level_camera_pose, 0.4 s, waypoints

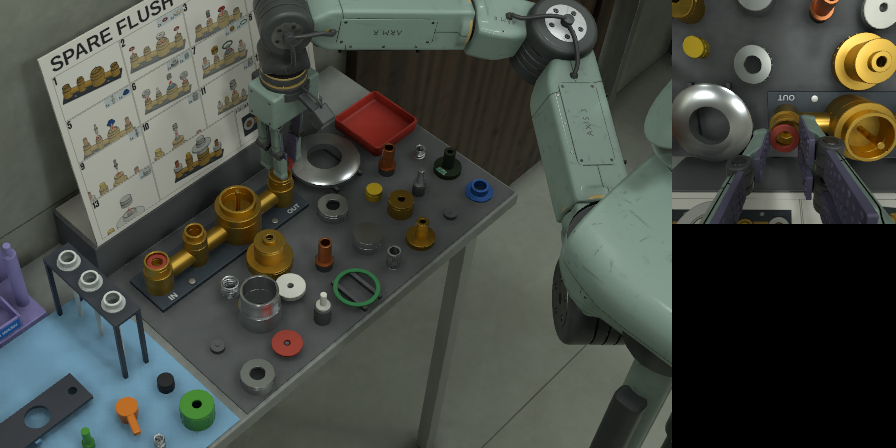R -31 1145 1100, 1 100 -1, -70 0 -71, 25. Camera 1246, 3 76 65, 100 -4 0
R492786525501600499430500429025

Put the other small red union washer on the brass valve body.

R491787525500600500430500429023
